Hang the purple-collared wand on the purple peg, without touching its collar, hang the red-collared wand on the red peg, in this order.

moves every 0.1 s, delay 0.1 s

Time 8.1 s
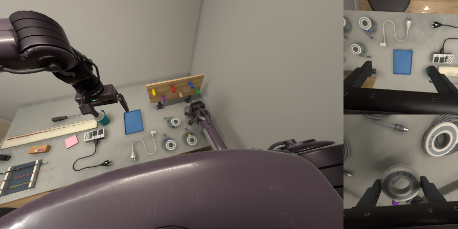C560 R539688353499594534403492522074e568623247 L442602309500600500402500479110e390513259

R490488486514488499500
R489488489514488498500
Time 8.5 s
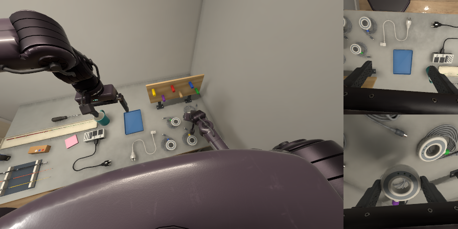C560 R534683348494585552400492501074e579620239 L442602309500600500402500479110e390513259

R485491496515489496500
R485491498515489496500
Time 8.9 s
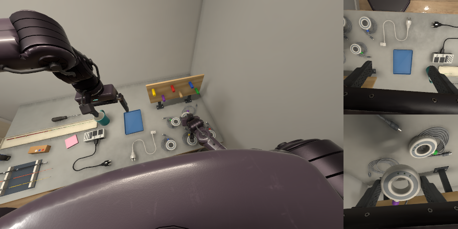C560 R527680347488572568402500482074e586617238 L442602309500600500402500479110e390513259

R483492504515490494500
R482492505515491494500
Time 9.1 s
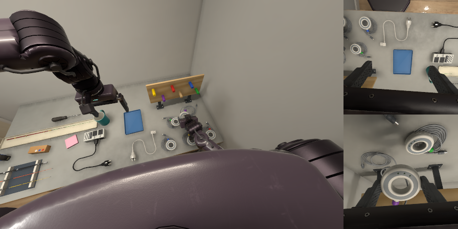C560 R523678347485564575403506475074e586617240 L442602309500600500402500479110e390513259

R482494506515491494500
R482494507515491494500
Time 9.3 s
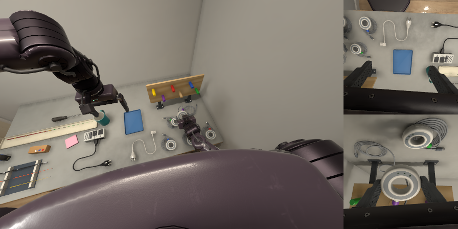C560 R520677348483558579405512471074e586618241 L442602309500600500402500479110e390513259

R482494507515492494500
R482494508516493493500
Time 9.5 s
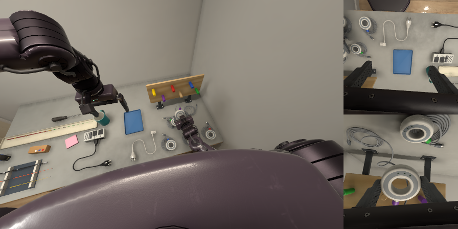C560 R516676350480550584408520466074e584618243 L442602309500600500402500479110e390513259

R483495508516493493500
R483494509516493493500
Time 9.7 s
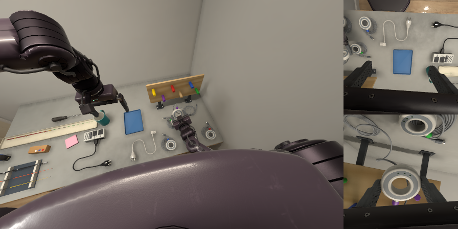C560 R511675353477538590412532464074e580620246 L442602309500600500402500479110e390513259

R484494509516494493500
R484495508516495493500
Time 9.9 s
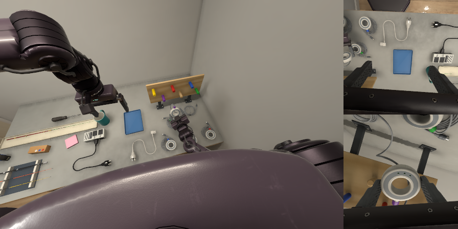C560 R507673355474528592416541464074e577621249 L442602309500600500402500479110e390513259

R485496508516495492500
R486495509515496492500
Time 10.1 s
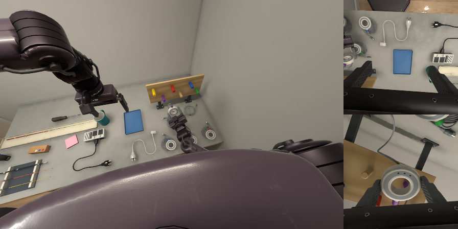C560 R505673356473521594419548466074e575621250 L442602309500600500402500479110e390513259

R487495510514497493500
R488496510511498495500
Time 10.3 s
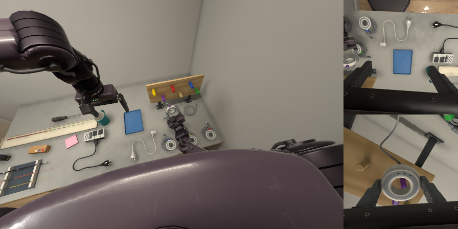C560 R501672359470509595424558470074e569622255 L442602309500600500402500479110e390513259

R490496509507498497500
R494497506503499499500
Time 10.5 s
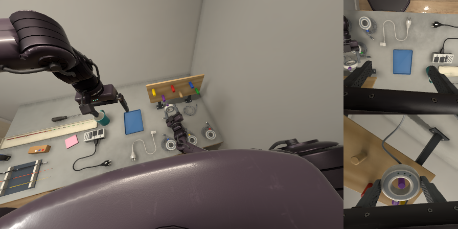C560 R498671362469503595427563474074e565623257 L442602309500600500402500479110e390513259

hold
hold
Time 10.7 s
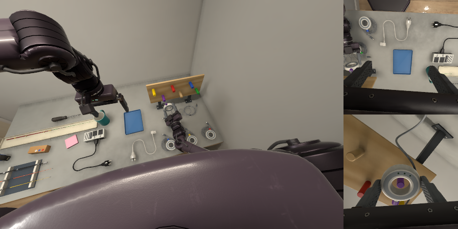C560 R497671363468502595427564474074e564623257 L442602309500600500402500479110e391513258

hold
R501499499
